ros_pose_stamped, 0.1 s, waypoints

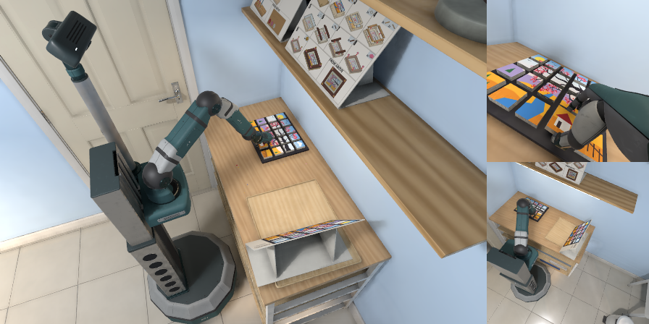R 619 273 45, -3 34 -94, 100 -4 -5, 30, tips 15 15 125, 15 76 125, 6 44 67. Base. Camera 178 -784 1227, 19 62 -76, 93 -35 -6
pose: {position: {x: 0.6191, y: 0.2732, z: 0.0447}, orientation: {x: -0.713, y: -0.679, z: -0.106, w: 0.136}}
gripper: {position: 0.0297}
thumb: {thumb_x: 0.0148, thumb_y: 0.0153, thumb_z: 0.1247}
index: {index_x: 0.0147, index_y: 0.0763, index_z: 0.1254}
middle: {middle_x: 0.0064, middle_y: 0.0435, middle_z: 0.0670}
base: {forward: 0.0000, left: 0.0000, turn_left: 0.000}

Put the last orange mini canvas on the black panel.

pose: {position: {x: 0.6199, y: 0.2721, z: 0.0426}, orientation: {x: -0.715, y: -0.678, z: -0.106, w: 0.136}}
gripper: {position: 0.0151}
thumb: {thumb_x: 0.0160, thumb_y: 0.0209, thumb_z: 0.1244}
index: {index_x: 0.0152, index_y: 0.0709, index_z: 0.1249}
middle: {middle_x: 0.0064, middle_y: 0.0435, middle_z: 0.0669}
base: {forward: 0.0001, left: 0.0000, turn_left: 0.000}
